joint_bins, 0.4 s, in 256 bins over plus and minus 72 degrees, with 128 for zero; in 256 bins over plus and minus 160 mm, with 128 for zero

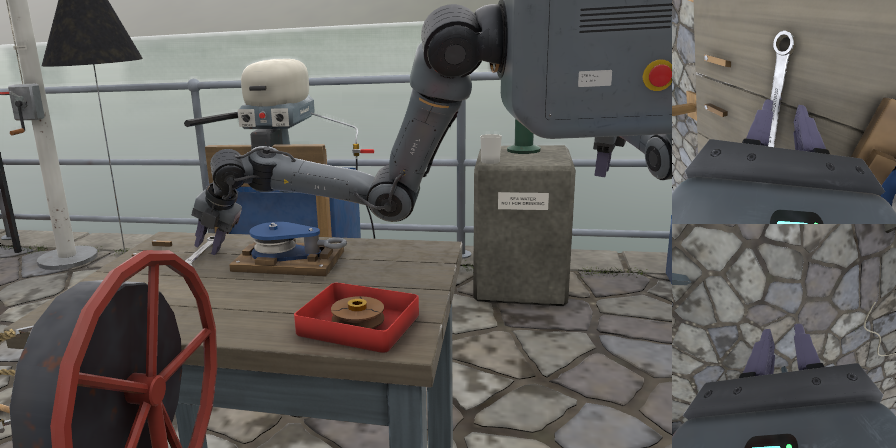R joints 34 0 -12 75 38 -98 91, 635 -211 69, 21 2 -98, 88 -45 18, 30. L joints 20 14 77 89 30 -79 59, 234 785 25, 26 39 -89, -11 -90 -43, 32. Torso joints 471. Base. Camera -1148 354 507, 95 9 -30, 8 -100 -6

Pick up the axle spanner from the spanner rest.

128 128 128 128 128 128 128 82 123 126 122 137 133 121 130 109 128 128 128 128
